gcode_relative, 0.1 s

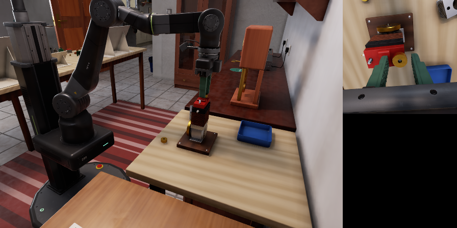R 637 121 193, 0 0 -100, -8 100 0, 37. Base. Camera 871 -540 448, -43 78 -45, 87 49 2

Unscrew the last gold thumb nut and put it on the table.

G91 G1 X0.0 Y0.0 Z0.0 A0.0 B0.0 C0.0 S33.8
